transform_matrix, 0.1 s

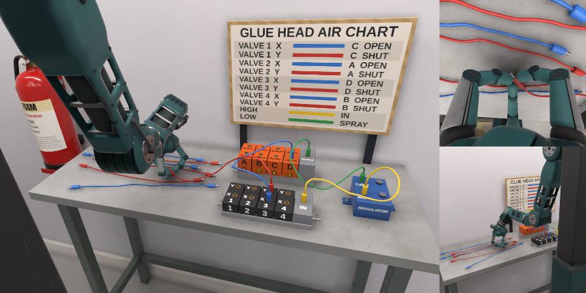R 467 134 12, 3 -4 -100, -23 -97 3, 8, tips 0 -8 135, 15 8 136, -10 6 135. Base. Camera -189 -326 534, 80 35 -48, 37 -93 -5
matrix: 0.972 -0.231 0.033 0.467 -0.230 -0.973 -0.036 0.134 0.041 0.028 -0.999 0.012; gripper: 0.008; thumb: 0.000 -0.008 0.135; index: 0.015 0.008 0.136; middle: -0.010 0.006 0.135
base: 0.000 0.000 0.000

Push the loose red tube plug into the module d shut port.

matrix: 0.949 -0.315 0.030 0.467 -0.314 -0.949 -0.039 0.134 0.041 0.028 -0.999 0.006; gripper: 0.000; thumb: 0.000 -0.003 0.131; index: 0.003 0.001 0.128; middle: -0.003 0.002 0.129
